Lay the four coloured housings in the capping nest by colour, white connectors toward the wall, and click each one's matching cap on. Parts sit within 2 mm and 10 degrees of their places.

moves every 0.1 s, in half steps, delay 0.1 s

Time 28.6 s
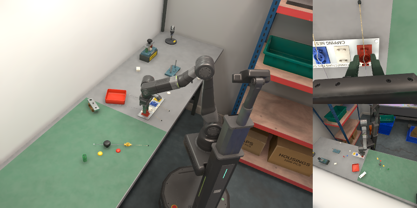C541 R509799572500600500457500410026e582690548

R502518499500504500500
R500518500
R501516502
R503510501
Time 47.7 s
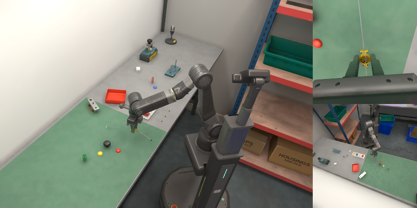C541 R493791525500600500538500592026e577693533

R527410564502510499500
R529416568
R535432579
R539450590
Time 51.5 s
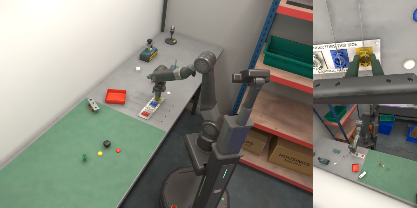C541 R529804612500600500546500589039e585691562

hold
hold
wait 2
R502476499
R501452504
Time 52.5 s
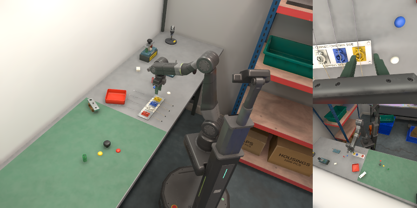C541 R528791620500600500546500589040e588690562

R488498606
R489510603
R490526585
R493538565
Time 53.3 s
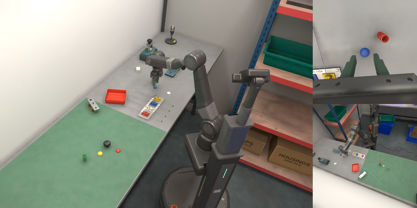C541 R524800649500600500546500589040e575700582

hold
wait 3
R503496497
hold
hold
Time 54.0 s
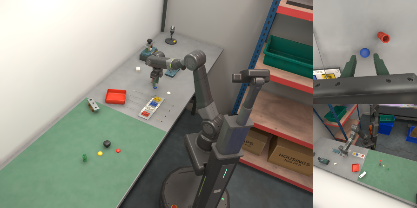C541 R524800648500600500546500589040e575700582

hold
R502516499
R502532499
R502534499
R502524499
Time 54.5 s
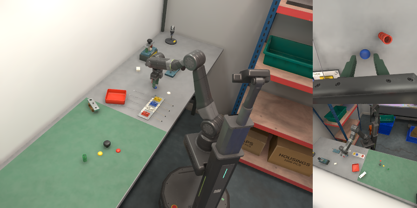C541 R524803648500600500546500589040e574701583

R503514497
hold
hold
R502496499500498500460
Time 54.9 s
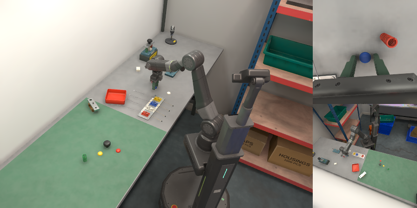C541 R524807648500600500546500589040e572702584

hold
R502498499
hold
hold
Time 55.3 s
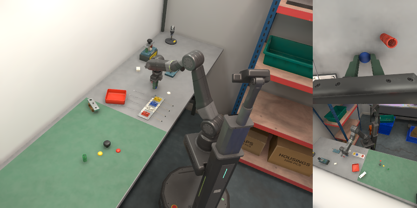C541 R524807648500600500545500589026e572702584

hold
R502476499
R501452497
R502426489
R502414478
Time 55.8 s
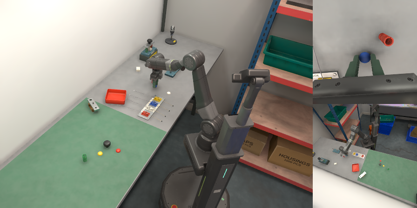C541 R524802648500600500545500589026e574701582

R500420451
R501440425
R500460406
R499478399
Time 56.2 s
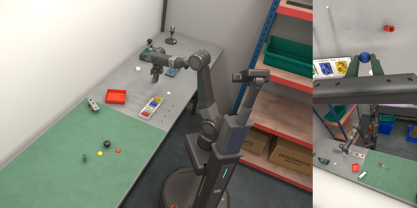C541 R524786639500600501545499589026e581695573

R498492396
R498502396498502501500
R499514399
R498526406
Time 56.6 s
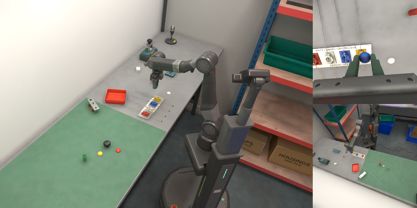C541 R523784614500600501546500589026e589689559

R498540423
R500550446
R502546471
R502536489
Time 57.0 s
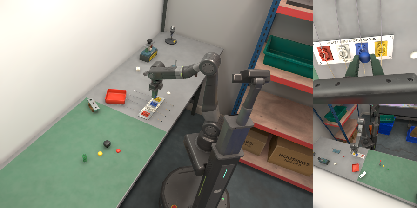C541 R523793600500600500546500589026e589689555

R500520496
hold
hold
hold
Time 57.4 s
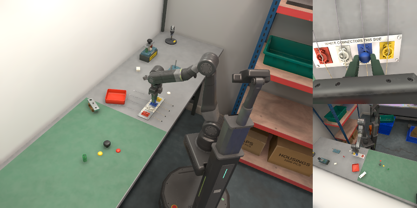C541 R522797599500600500546500589026e588689556

R503500501
R503502501
R503510501
R502520499
R502522499
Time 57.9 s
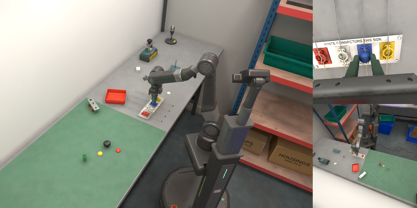C541 R522799599500600500546500589026e587689556

R500516500
R503516501
R503518501
R502522499
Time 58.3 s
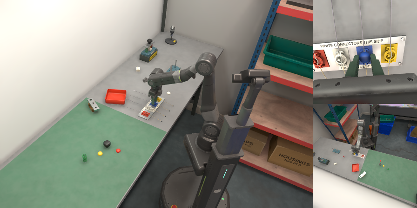C541 R522802599500600500546500589026e585690557

R502530499
hold
hold
R502518499
R502506499
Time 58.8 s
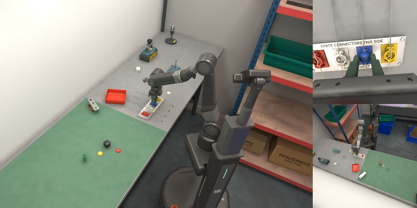C541 R522802599499600500546500589026e585690557

R502496499
R502488499
R502486499
hold
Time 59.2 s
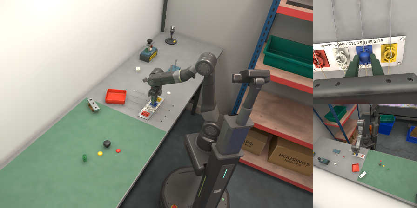C541 R522801599500600500546500589026e586690556

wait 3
R503500501
hold
R503500501
R503500501
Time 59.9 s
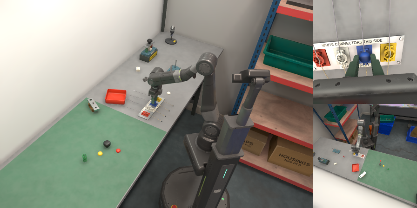C541 R522801599500600500546500589026e586690556

hold
hold
R502506499
R502512499
hold
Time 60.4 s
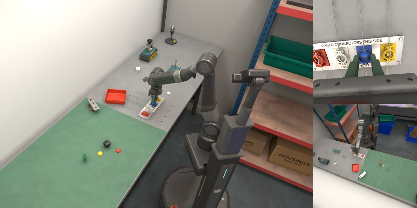C541 R522802599500600500546500589026e585690557

R502502499
hold
hold
R502502499500500500514
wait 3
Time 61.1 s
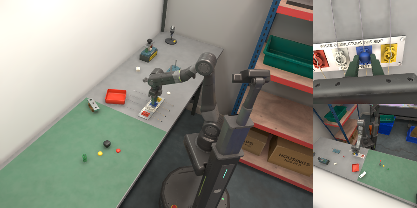C541 R522802599500600500546500589026e585690557

hold
hold
hold
hold
R503474501
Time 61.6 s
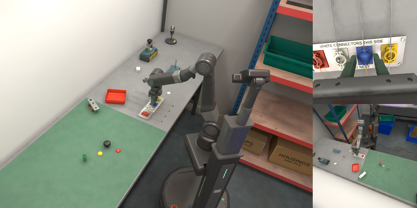C541 R522803599500600500546500589040e585690557

R506448504
R518428519
R532422537
R549436558
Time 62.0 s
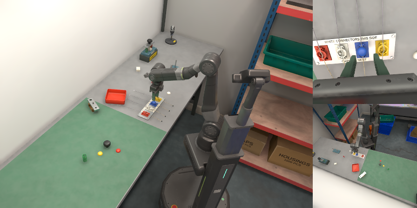C541 R526789603500600500546500589040e593688555

R562460575
R567482583
R568498585
R567516583
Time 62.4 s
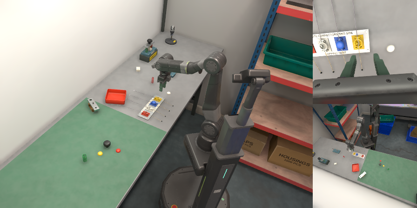C541 R539784620499600500546501589040e597687558

R565532578
R549550560
R533562541
R516558519
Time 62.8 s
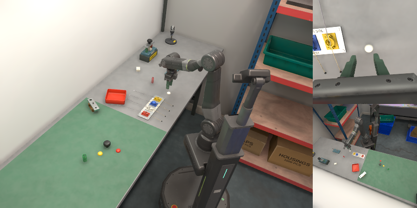C541 R549792632499600499546501589040e595688564

R509544505
R502522499
hold
hold
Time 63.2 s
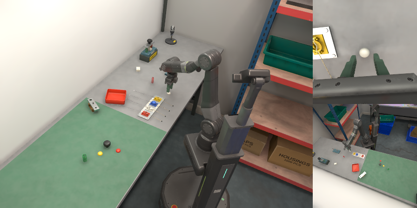C541 R550800634500600500546500589040e592690569

hold
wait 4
R499516498
R499532498
R499534498500498500500
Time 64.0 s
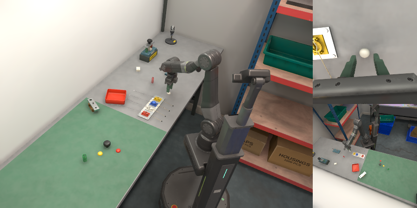C541 R550801634500600500546500589040e591690569

R499526498
R501514497
R502504499
hold
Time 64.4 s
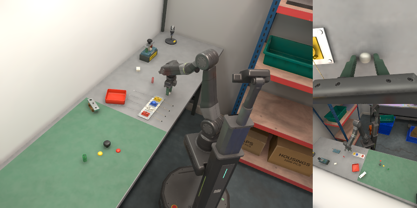C541 R550807634500600500545500589040e589692572

R502498499500500500460
hold
hold
hold
hold
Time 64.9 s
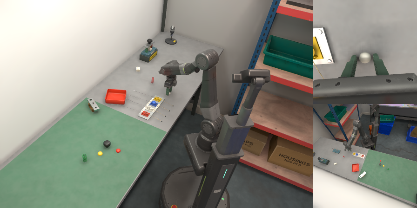C541 R550807634500600500545500589028e589692572

hold
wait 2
R502478499
R501454497
R497430493
